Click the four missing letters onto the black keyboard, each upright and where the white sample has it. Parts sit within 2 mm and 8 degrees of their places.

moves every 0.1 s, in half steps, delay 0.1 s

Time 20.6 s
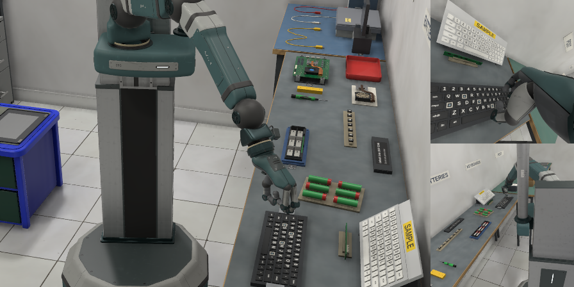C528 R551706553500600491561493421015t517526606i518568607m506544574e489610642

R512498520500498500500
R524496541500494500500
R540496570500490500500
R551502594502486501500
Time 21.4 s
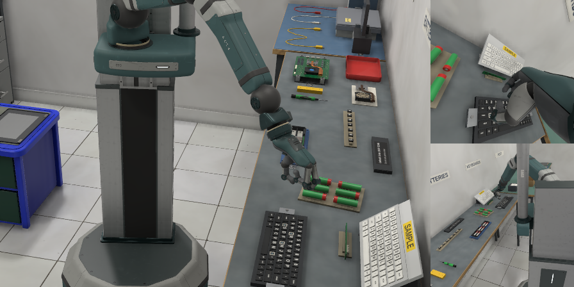C528 R569706585501600493573494432015t517526606i518568607m506544574e498598654

R564504611504482501500
R564506609502482501500
R564504609502482499500
R562504611502482499500
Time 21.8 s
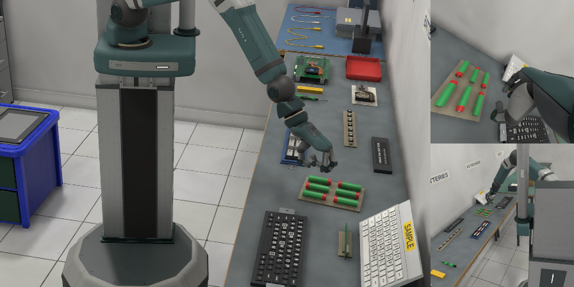C528 R583707608502600495582496443015t517526606i518568608m506544574e505595664

R562506611502480501500
R564506611502480501500
R562506611502482501500
R562506611502482501500
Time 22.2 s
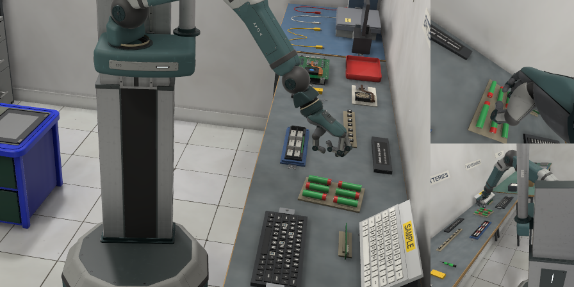C528 R596708632501600496589497455015t517526606i518568607m506544574e511596674

R564506611502482499500
R564506611502482499500
R562506611502482501500
R560506612502482501500
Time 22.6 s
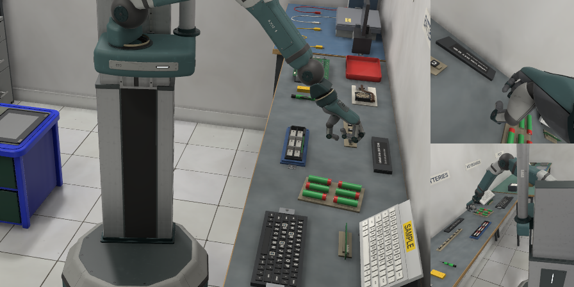C528 R610709656501600498595499468015t517526606i518568607m506544574e518600684

R560506612502482499500
R560508612502482499500
R562510611502482499500
R559510606502484501500
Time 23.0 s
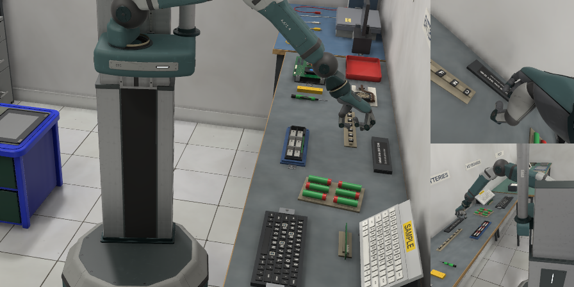C528 R623711679501600499598499482015t517526606i518568607m506544574e524607695

R548510588502488501500
R534508563500490500500
R518504534
R506500513
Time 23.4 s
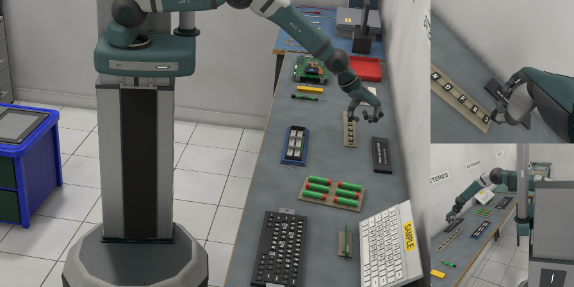C528 R631713693499600500599501489015t517526606i518568608m506544574e527615701

hold
hold
hold
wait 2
R488506503502502499500
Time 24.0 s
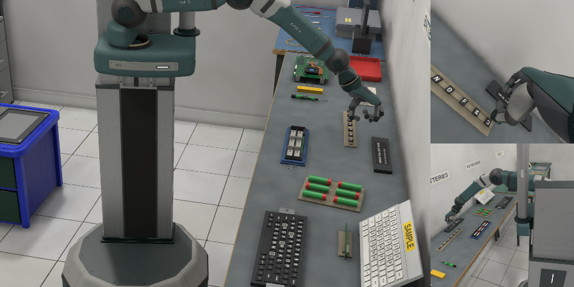C528 R632713694500600500599500489015t517526606i518568608m506544574e527615701

R477516506504506499500
R467528509508510498500
R463538510512514497500
R473542508510514499500
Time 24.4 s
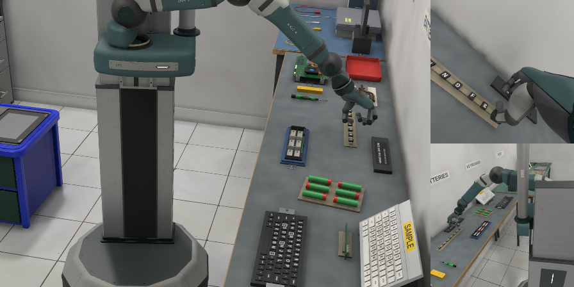C528 R625719696502600505598499482015t517526606i518568608m506544574e526612702

R485536506508510500500
R494522502
R498508501
hold
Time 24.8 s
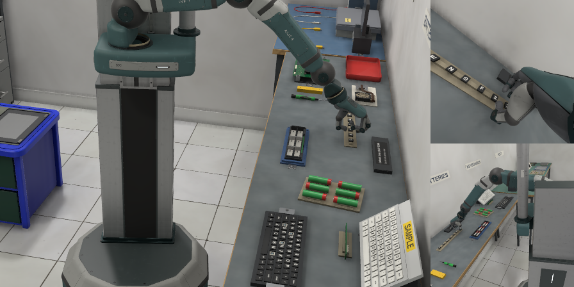C528 R623724697502600509597500478015t517526606i518568607m506544574e527614702

hold
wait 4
R503510503501500496500
R505520509500500492500
R502522508500500494500
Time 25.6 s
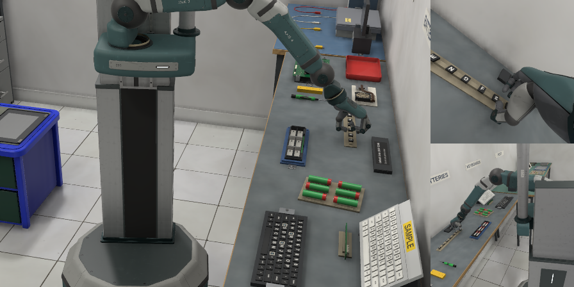C528 R624726697505599509597497478015t517526606i518568608m506544574e527616702

R501516504501500496500
R501508502501500496500
hold
hold
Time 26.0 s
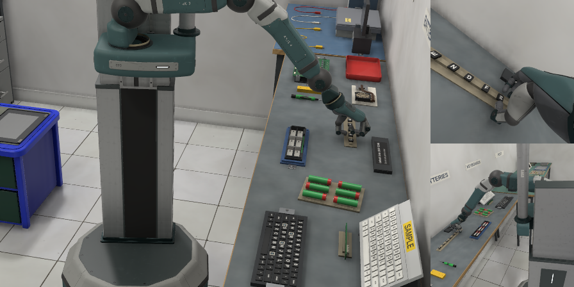C528 R624728698508599509597495477015t517526606i518568608m506544574e528618702

hold
Rt500505500i500495500
hold
Ri500495500
Ri501495500
Rt500501500i500495500
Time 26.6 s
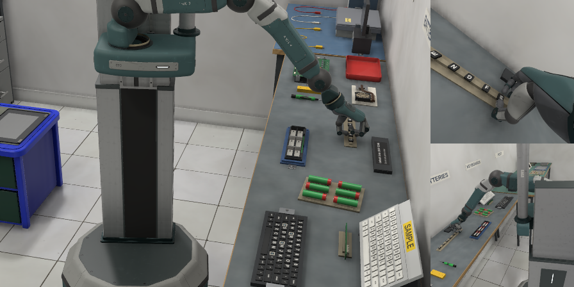C528 R624728698508599509597495477008t517531606i518563608m506544574e528618702

Rt500502500i500495500
Rt500503500i500495500
Rt500501500i500499500
Rt501501499i501498498m500500499
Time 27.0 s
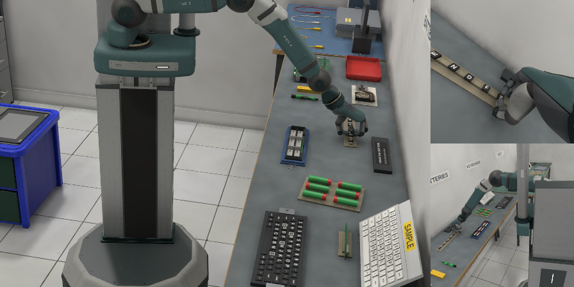C528 R624728698508599509597494477004t517532607i518559609m506544574e527618702

Rt501502498i501497497m500500497
hold
Rt500503499i500496499m500500497
Rm500500497
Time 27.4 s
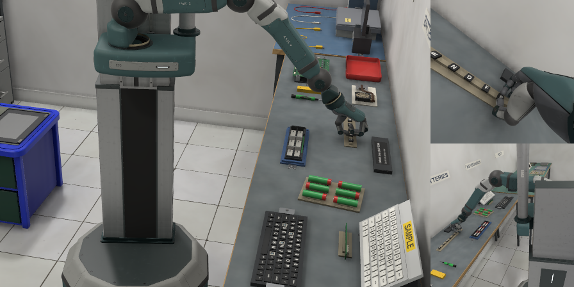C528 R624728698508599509597495477004t518533606i519559607m506544572e527618702

Rm500500497
Rm500500497
R499496498
R496486495m500500497
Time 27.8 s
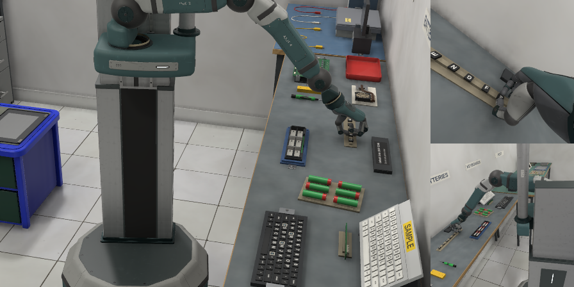C528 R624728698508599509597495477004t518533607i518558608m506544568e527617702

R487470485500504500500
R472456466500506500500
R454456446502512499500
R438462426504518499500
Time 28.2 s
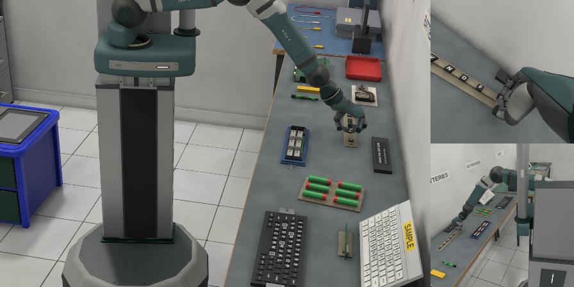C528 R620721693508599509596494474003t518533607i518558608m506544565e524607699

R429472416506524500500
R425480411508528500500
R425486409508528500500
R425492409508528498500
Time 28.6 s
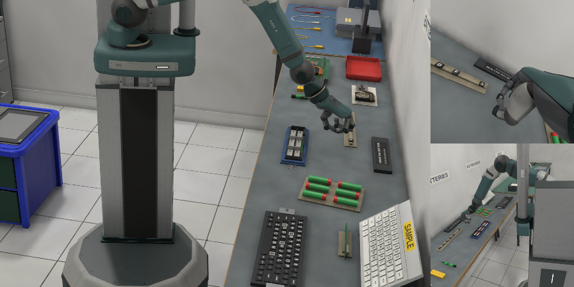C528 R605715675511599513590495456003t518533607i518558608m506544565e517595690

R425498409508530498500
R422502408508530498500
R422504408508530498500
R424508407508532498500
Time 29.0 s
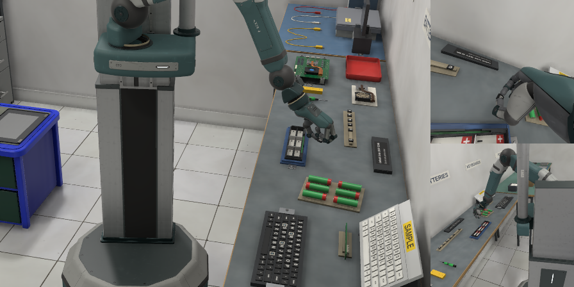C528 R588715656517597515578496437003t518533607i518558608m506544565e511590680

R422514408507532496500
R422518408507532496500
R423522409507532496500
R423530411505530496500
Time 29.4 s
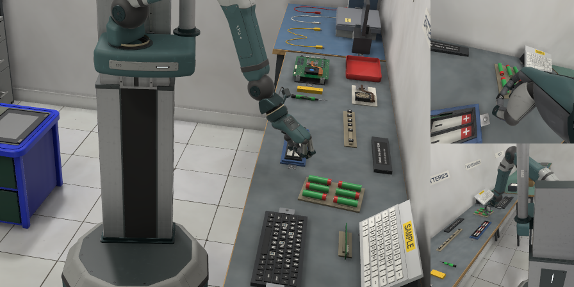C528 R572718637524596516560499420003t518533607i518558608m506544565e505591669

R430540420503526497500
R441546431503522497500
R459546451502514499500
R476538474500506500500
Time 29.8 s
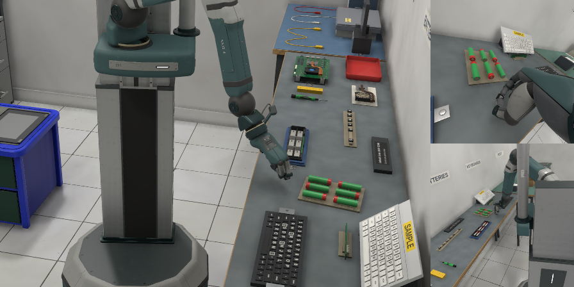C528 R559727621529595514544500410003t518533607i518558608m506544565e502598659

R489524489
Rt499503498m500501499
R498502499500500500500
hold
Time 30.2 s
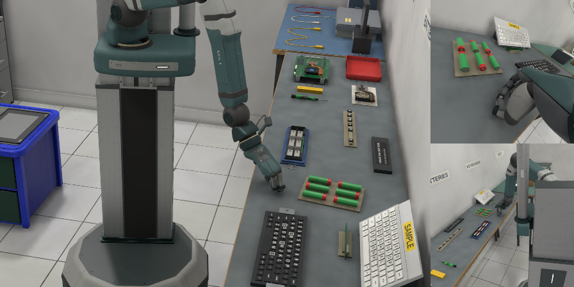C528 R557731619529595513542500409004t518533607i518558608m506544565e502600658

hold
hold
Rt499501499i500498499
Rt500500501i500499500
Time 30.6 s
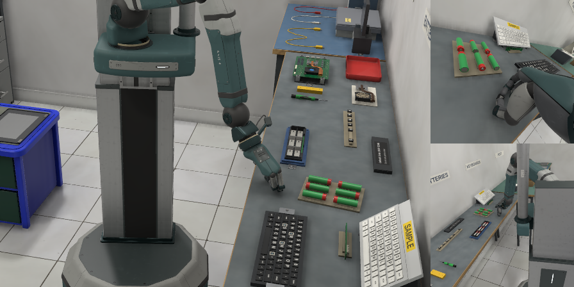C528 R557731619529595513542500409004t518533607i518558608m506545565e502600658

Rt500497500i500502500
Rt500495501i499504500
Rt500493499i499511500m500499502
Ri499508500m500499505
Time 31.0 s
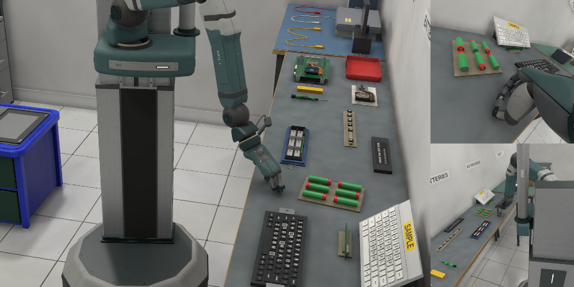C528 R557731619529595513542500409009t518529607i518561608m506545565e502601658

Rm500499507
Rm500500506
Rt500501500m500500504
Rm500500503
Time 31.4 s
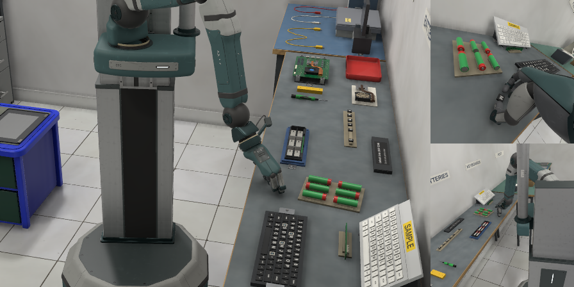C528 R557731619529595513542500409016t518525606i517568608m506544572e502601658

hold
hold
R504482507500498500500
R512462520500496500500
R530454548500488500500
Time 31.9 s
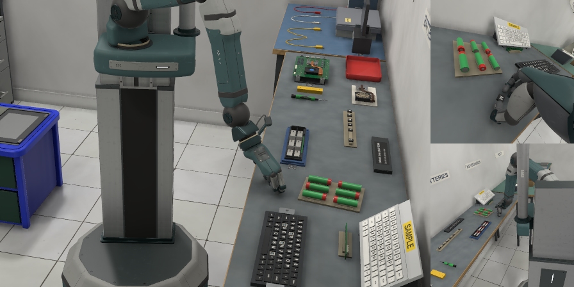C528 R557729620529595514543500410015t518526606i517568608m506543574e502597660

R548456574499480502500
R558464590499474502500
R562472597497472503500
R564478603497470505500
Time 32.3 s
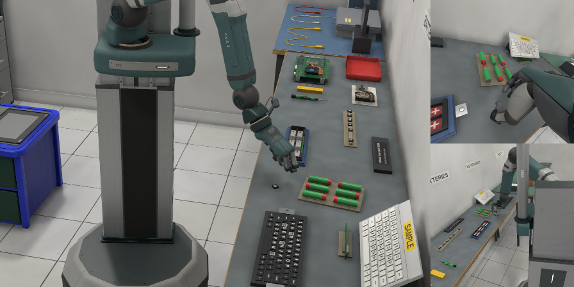C528 R568720636525595517556499417015t518526606i517568608m506543574e506590671

R565484604497470505500
R567488606497470503500
R566492604497470503500
R567494606497470503500
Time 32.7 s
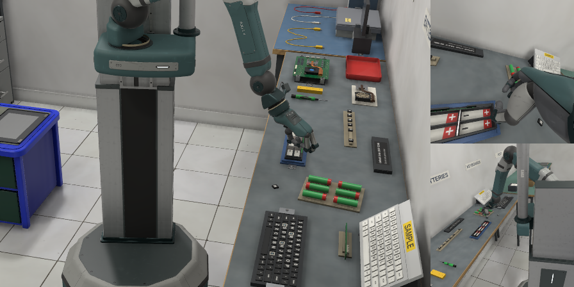C528 R581717658518597519574499433015t518526606i517568608m506543574e511589683

R567496606497472503500
R565500604497472503500
R565502606496472501500
R565502606496472501500
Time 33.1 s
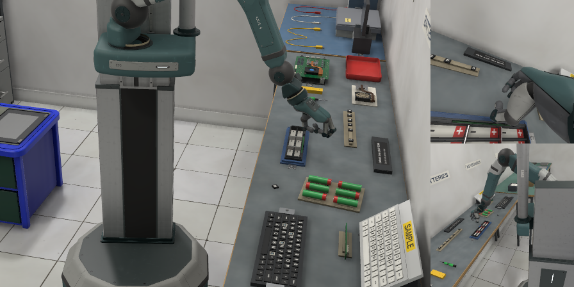C528 R596717680511598519587500450015t518526606i517568608m506543574e517593694

R563502607496474501500
R563504605496474501500
R562506603496474501500
R565508604496476501500
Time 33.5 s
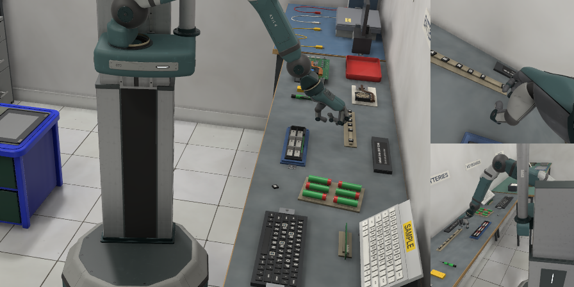C528 R610717702506598517595500469015t518526606i517568608m506543574e522600705

R565510604496476501500
R562514603496478499500
R559518598498482499500
R547520578499488498500
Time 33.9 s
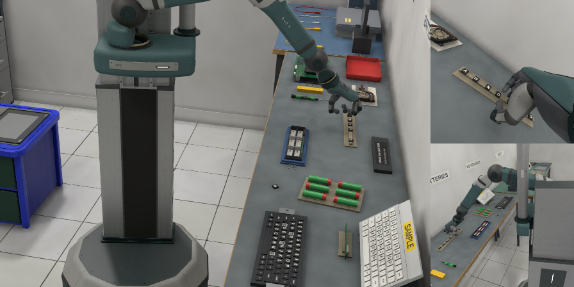C528 R624720725502599514599500486015t518526606i517568608m506543574e527614715

R532522555500492500500
R516514527
R503504510501500498500
hold
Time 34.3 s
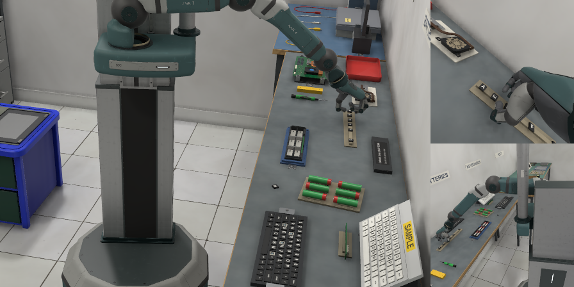C528 R630724734501599514600500491015t518526606i517568608m506543574e528621719

hold
hold
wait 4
R499498498
hold
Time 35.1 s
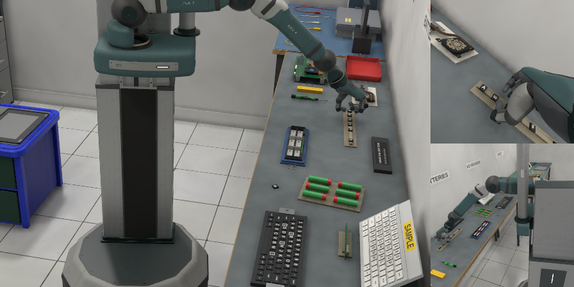C528 R629724734502599514600500491015t518526606i517568608m506543574e528621719

hold
hold
R504512505501500496500
R507522509502500491500
R504522507502500491500
